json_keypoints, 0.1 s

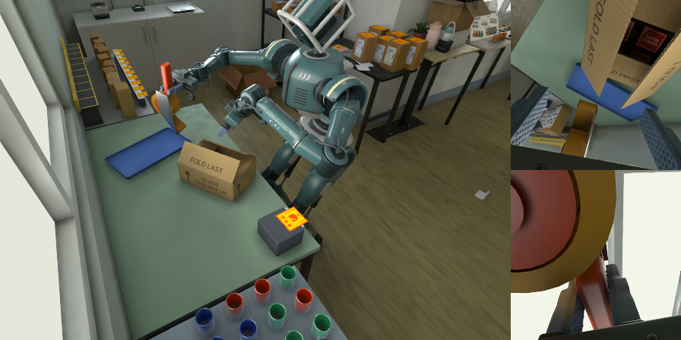R 600 -143 350, 83 55 6, -54 83 -17, 22. L 448 67 276, 18 -60 -78, 82 53 -22, 92. Base. Camera 799 936 880, -36 -66 -66, -89 46 1
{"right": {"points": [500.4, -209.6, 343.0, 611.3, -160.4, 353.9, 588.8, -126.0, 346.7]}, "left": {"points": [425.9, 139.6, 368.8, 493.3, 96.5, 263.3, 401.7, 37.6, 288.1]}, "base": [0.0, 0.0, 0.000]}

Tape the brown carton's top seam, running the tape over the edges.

{"right": {"points": [507.5, -205.4, 331.8, 611.4, -146.7, 348.0, 600.7, -130.2, 344.8]}, "left": {"points": [431.0, 149.2, 361.1, 500.4, 98.6, 260.4, 399.8, 52.7, 276.0]}, "base": [0.0, 0.1, 0.000]}
